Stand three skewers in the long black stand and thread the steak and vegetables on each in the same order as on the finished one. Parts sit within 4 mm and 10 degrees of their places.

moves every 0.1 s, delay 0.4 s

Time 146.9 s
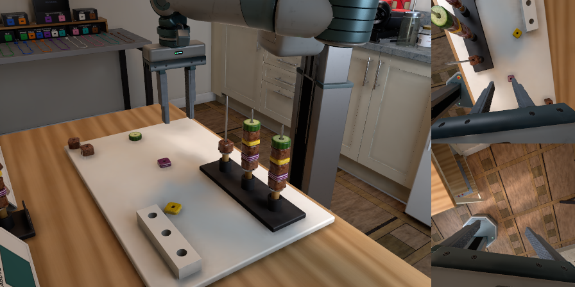C527 R445552660500600500492500600128e499463723 L477588453501600500411501455050e556523426

hold
hold
hold
hold
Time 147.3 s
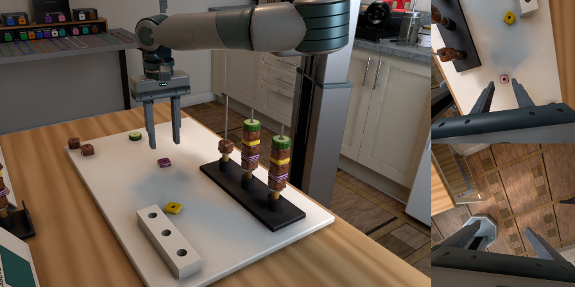C527 R445552660500600500492500600128e499463723 L468606455501600500410501457050e548526427

L501509501
L501518500
L501525500
L501525500
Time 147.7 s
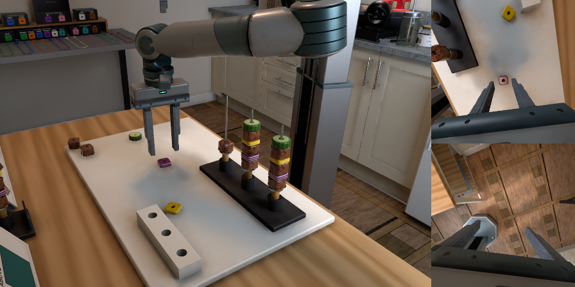C527 R445552660500600500492500600128e499463723 L468609456501600500410501457050e547527427

L501518500
hold
hold
hold
